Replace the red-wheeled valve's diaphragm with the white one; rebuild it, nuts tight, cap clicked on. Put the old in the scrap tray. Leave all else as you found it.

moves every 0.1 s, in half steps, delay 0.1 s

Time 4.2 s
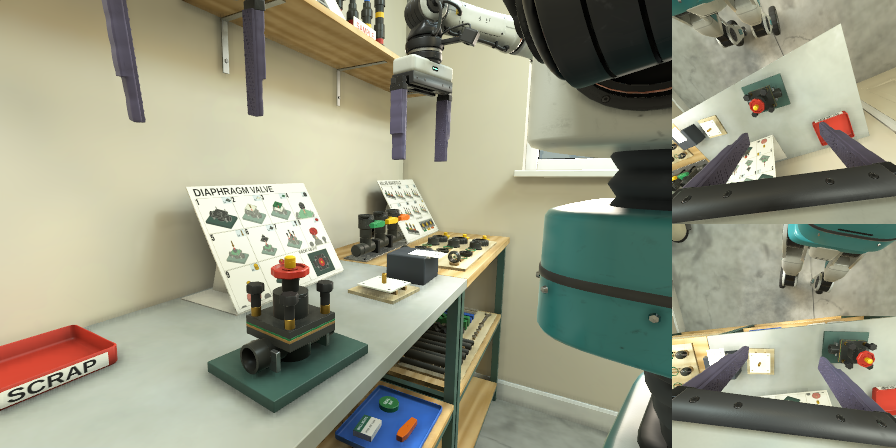C508 R539491428500600500427500432128e611434447 L459480362496596528423515439128e487418272

L500452510531504507500e533500452
L498446509534504509500e534504448
L498442506535502510500e536508446
L496438502537502509500e534514445
L491438495537502509500e532522444
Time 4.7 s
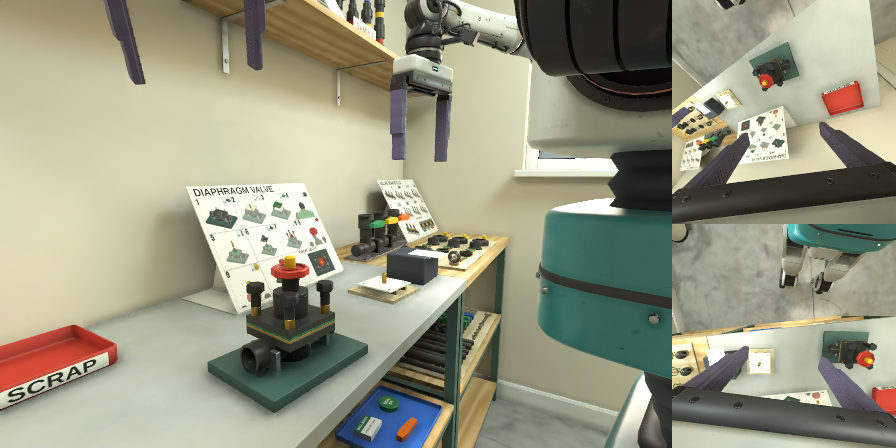C508 R539491428500600500427500432128e611434447 L458466364490582556419526447128e496418258

L486440486535500510500e528532443
L483444476534500509500e521544442
L481454467529500508500
L477470461525500507500
L476488460519504505500e482582455
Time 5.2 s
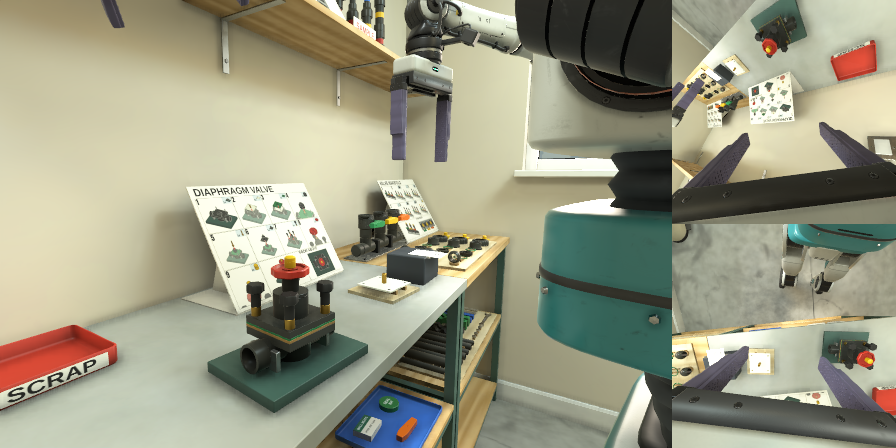C508 R539491428500600500427500432128e611435447 L454451359485559579416534458128e502429243

L478508464513508503500e464594468
L479524472506510502500e453596485
L482536488500512503500e445592502
L487540503497514503500e439586518
L495540519495516506500e435580533
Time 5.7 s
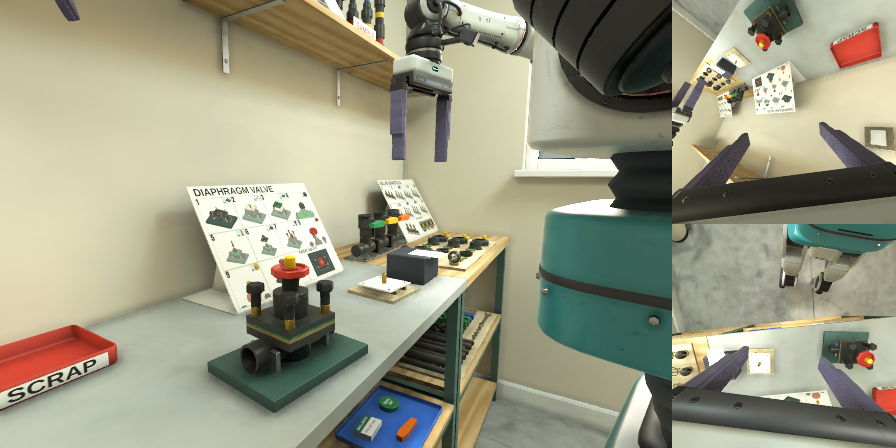C508 R539491428500600500427500432128e611435447 L449453351489549586412535469128e493454236

L499538533491518508500e431568547
L505532545488520511500e431550563
L511528553486520514500e435538574
Re498498499 L518524561483518515500e439522579
L526522567481516511500e445504587
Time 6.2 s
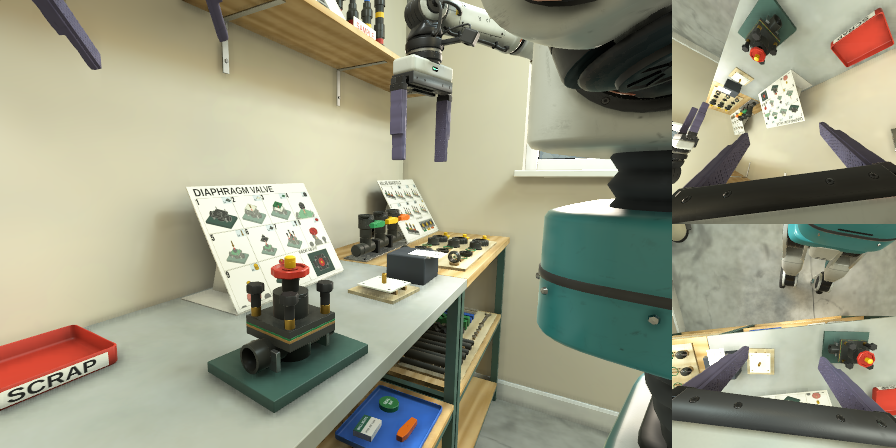C508 R539491428500600500427500432128e611434447 L449463360500556583405525483128e474470250

Re500500500 L538524571476514504500e449488592
L550534571471510497500e459476593
L558540565468502489500e468464590
L561548555464494481500e477464586
L559552542462486480500e485462583
